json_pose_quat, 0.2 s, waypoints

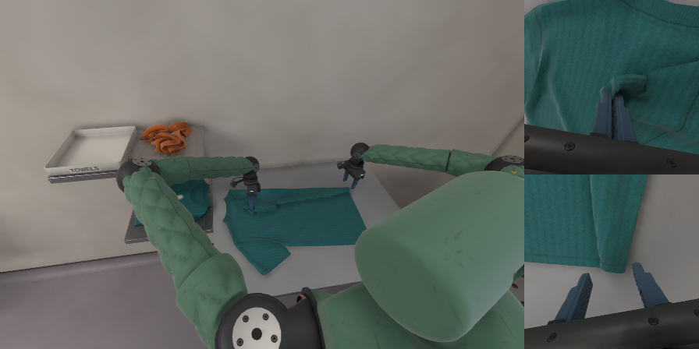R 834 -320 77, 1 -1 -100, 96 29 0, 54. L 744 207 55, -35 0 -94, 94 3 -35, 3. Base. Camera -29 252 966, 73 -9 -67, -11 -99 2
{"right": {"position": [0.834, -0.320, 0.077], "rotation": [0.004, 0.597, 0.803, -0.001], "gripper": 0.054}, "left": {"position": [0.744, 0.207, 0.055], "rotation": [0.127, -0.687, -0.705, 0.122], "gripper": 0.003}, "base": [0.000, 0.000, 0.000]}

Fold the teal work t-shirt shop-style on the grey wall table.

{"right": {"position": [0.837, -0.320, 0.076], "rotation": [0.003, 0.654, 0.756, -0.001], "gripper": 0.058}, "left": {"rotation": [0.128, -0.687, -0.705, 0.122], "gripper": 0.000}}
